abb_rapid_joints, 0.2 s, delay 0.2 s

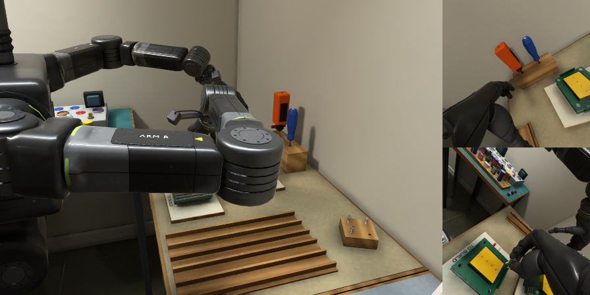R joints 88 25 -87 101 91 -53 -17, 426 57 112, 6 2 -100, 1 100 2, 2, tips 15 36 124, 21 52 125, 4 54 126, -12 48 122, -28 50 110. L joints 99 46 -96 93 64 -63 55, 598 219 142, -1 -1 -100, -100 0 1, 96, tips 15 21 119, 21 -113 120, 3 -99 125, -13 -114 118, -28 -111 97. Torso joints 257. Base. Camera 113 -714 529, 40 81 -42, 90 -44 0
T_ROB_R: MoveAbsJ [88.2,24.6,-87.3,101.0,91.5,-53.4,-16.5], vmax, fine, tool0;
T_ROB_R: g_MoveTo 2.0;
T_ROB_R: Set_thumb [15.5,36.0,124.5];
T_ROB_R: Set_index [21.0,51.8,125.2];
T_ROB_R: Set_middle [4.3,54.3,126.2];
T_ROB_R: Set_ring [-12.4,47.8,121.9];
T_ROB_R: Set_little [-27.8,49.7,109.6];
T_ROB_L: MoveAbsJ [99.2,45.6,-96.2,93.2,64.3,-63.3,55.0], vmax, fine, tool0;
T_ROB_L: g_MoveTo 96.0;
T_ROB_L: Set_thumb [15.1,21.2,118.6];
T_ROB_L: Set_index [21.4,-112.7,119.9];
T_ROB_L: Set_middle [3.5,-98.7,125.3];
T_ROB_L: Set_ring [-12.6,-113.7,117.9];
T_ROB_L: Set_little [-28.2,-111.4,97.1];
Set_torso [256.8];
Set_base [0.0,0.0,0.0];

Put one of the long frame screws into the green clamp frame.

T_ROB_R: MoveAbsJ [86.9,24.5,-87.9,100.7,90.4,-52.6,-16.9], vmax, fine, tool0;
T_ROB_R: g_MoveTo 0.0;
T_ROB_R: Set_thumb [14.5,37.8,123.6];
T_ROB_R: Set_middle [4.4,52.7,125.5];
T_ROB_R: Set_ring [-12.4,48.2,121.9];
T_ROB_R: Set_little [-27.7,49.7,109.6];
T_ROB_L: Set_thumb [15.2,21.6,118.6];
T_ROB_L: Set_middle [3.6,-98.5,125.2];
T_ROB_L: Set_ring [-12.6,-113.8,117.9];
T_ROB_L: Set_little [-28.8,-112.3,96.5];
